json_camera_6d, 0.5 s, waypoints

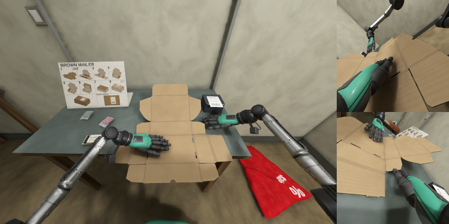R 283 114 642, -11 72 69, -90 -36 23, 29, tips 56 104 74, 27 143 97, 5 153 102, -18 145 98, -40 123 85. L -93 210 570, 23 71 67, -97 24 7, 30, tips 55 -104 75, 27 -143 98, 5 -154 101, -17 -144 98, -40 -121 87. Base. Camera 1298, -1 -75 -66
{"right": {"position": [0.283, 0.114, 0.642], "rotation": [-0.416, 0.596, -0.687, -0.903, -0.360, 0.234], "gripper": 0.029, "thumb": [0.056, 0.104, 0.074], "index": [0.027, 0.143, 0.097], "middle": [0.005, 0.153, 0.102], "ring": [-0.018, 0.145, 0.098], "little": [-0.040, 0.123, 0.085]}, "left": {"position": [-0.093, 0.210, 0.570], "rotation": [0.111, 0.666, -0.738, -0.967, 0.243, 0.074], "gripper": 0.030, "thumb": [0.055, -0.104, 0.075], "index": [0.027, -0.143, 0.098], "middle": [0.005, -0.154, 0.101], "ring": [-0.017, -0.144, 0.098], "little": [-0.040, -0.121, 0.087]}, "base": [0.000, 0.000, 0.000]}

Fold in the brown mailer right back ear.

{"right": {"position": [0.267, 0.112, 0.579], "rotation": [-0.454, 0.586, -0.671, -0.888, -0.236, 0.395], "gripper": 0.030, "thumb": [0.056, 0.104, 0.074], "index": [0.027, 0.143, 0.097], "middle": [0.005, 0.153, 0.102], "ring": [-0.018, 0.145, 0.098], "little": [-0.040, 0.123, 0.085]}, "left": {"position": [-0.096, 0.223, 0.577], "rotation": [0.106, 0.655, -0.748, -0.983, 0.180, 0.019], "gripper": 0.015, "thumb": [0.055, -0.104, 0.075], "index": [0.027, -0.141, 0.100], "middle": [0.004, -0.132, 0.120], "ring": [-0.016, -0.141, 0.101], "little": [-0.040, -0.122, 0.086]}, "base": [0.000, 0.000, 0.000]}
